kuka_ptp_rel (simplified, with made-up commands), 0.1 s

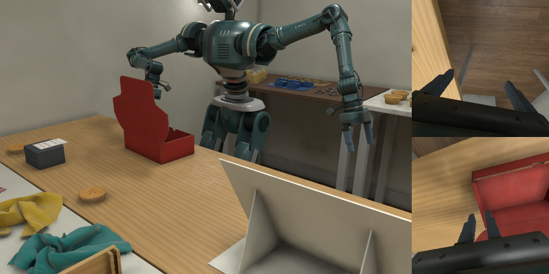R joints 69 39 -86 116 54 -84 77, 443 -123 141, 31 1 -95, 0 100 0, 22. L joints 27 118 -87 91 99 -27 64, 130 737 133, 3 34 -94, -99 11 1, 109. Torso joints 464. Base. Camera 1377 1265 586, -65 -69 -32, -73 69 -1

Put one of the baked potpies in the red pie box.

R: PTP_REL {A1 0.02, A2 -0.01, A3 0.00, A4 0.11, A5 -0.03, A6 -0.08, A7 0.10}
L: PTP_REL {A1 0.09, A2 0.00, A3 -0.13, A4 -0.05, A5 0.13, A6 0.07, A7 -0.16}
SET_base({forward -2.3, left 4.0, turn_left -1.03})
